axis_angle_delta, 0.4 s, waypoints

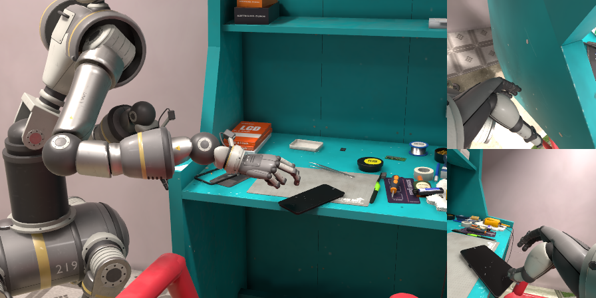R 487 -612 820, 65 -6 -76, 43 -79 43, 44, tips 13 11 104, 20 67 105, 5 68 105, -8 34 55, -18 33 50. L 356 -233 726, -15 -90 -41, -48 -30 83, 81, tips 13 10 103, 18 -89 104, 3 -89 105, -11 -90 102, -24 -88 86. Camera -230 -1834 1407, 39 86 -34, 90 -43 -3

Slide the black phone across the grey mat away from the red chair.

right position: 1.5 0.3 -1.5; rotation: 0.60 0.54 -0.59 26.5; gripper: 5.3; thumb: 0.0 -0.7 0.0; index: 0.0 0.6 0.0; middle: 0.0 0.6 0.0; ring: 0.0 0.0 0.0; little: 0.1 0.0 -0.1
left position: 0.0 0.0 0.0
